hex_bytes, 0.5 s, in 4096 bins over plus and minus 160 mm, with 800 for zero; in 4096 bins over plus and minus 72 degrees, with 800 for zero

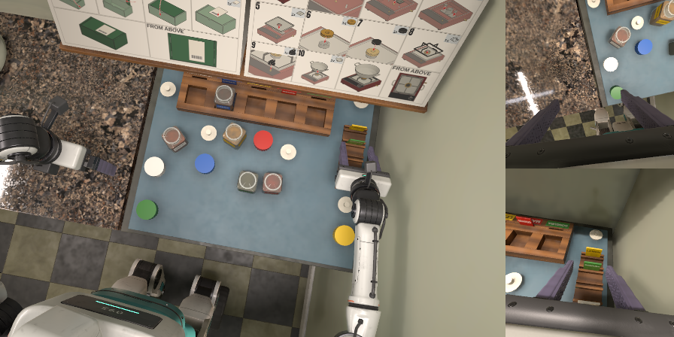R 301 1052 212, 12 70 71, 99 0 -17, 68. L -389 880 146, 0 100 0, 96 0 -26, 128. Base. Camera 1158, 1 99 15, 100 -1 0

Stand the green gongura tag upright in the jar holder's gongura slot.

7E084B857804800800928800800800800800800000800800800
